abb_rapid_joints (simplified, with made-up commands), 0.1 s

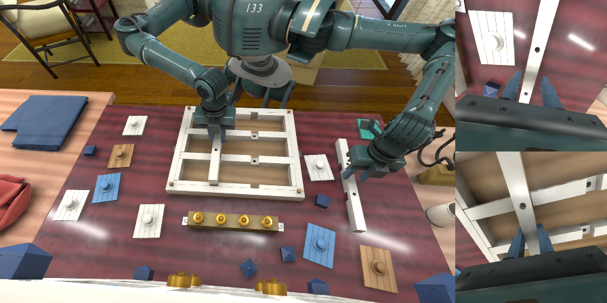R joints 91 -4 -92 83 -89 87 -123, 395 111 74, 1 1 -100, -50 87 0, 23. L joints 75 108 -84 114 91 -80 33, 274 515 53, 0 0 -100, -45 89 0, 38. Torso joints 332. Base. Camera 691 362 599, -44 -32 -84, -56 83 -2
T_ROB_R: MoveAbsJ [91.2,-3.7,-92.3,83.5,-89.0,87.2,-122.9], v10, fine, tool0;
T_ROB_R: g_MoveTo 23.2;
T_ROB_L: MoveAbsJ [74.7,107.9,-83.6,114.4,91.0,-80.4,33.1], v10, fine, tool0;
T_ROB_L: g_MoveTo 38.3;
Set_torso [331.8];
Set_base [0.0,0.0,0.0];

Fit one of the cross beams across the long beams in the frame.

T_ROB_R: MoveAbsJ [91.1,-3.9,-92.6,83.4,-89.4,86.9,-123.1], v20, fine, tool0;
T_ROB_R: g_MoveTo 0.0;
T_ROB_L: MoveAbsJ [74.5,107.8,-83.8,114.4,91.0,-80.2,33.2], v10, fine, tool0;
